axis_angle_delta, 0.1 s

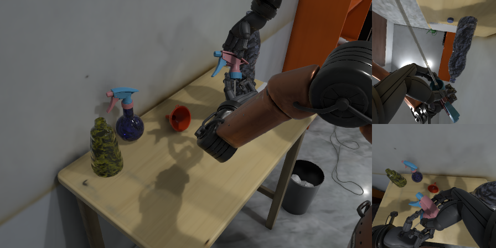R 614 5 1028, -22 70 -68, 79 -28 -54, 44, tips 12 11 104, 18 67 105, 3 68 105, -10 69 102. L 593 19 983, 71 -59 38, 52 81 27, 25, tips 15 -19 105, 20 -56 105, 5 -58 105, -8 -36 46. Camera 249 670 1421, 47 -62 -63, -78 -62 3

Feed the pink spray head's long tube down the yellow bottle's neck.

right position: 0.0 0.0 0.0; gripper: 4.4; thumb: 0.1 -0.1 0.0; index: 0.0 0.0 0.0; middle: 0.0 0.0 0.0; ring: 0.0 0.0 0.0
left gripper: 1.0; thumb: 0.0 -2.7 -1.0; index: -0.1 1.2 -0.3; middle: -0.1 1.4 -0.6; ring: 0.0 0.0 0.0
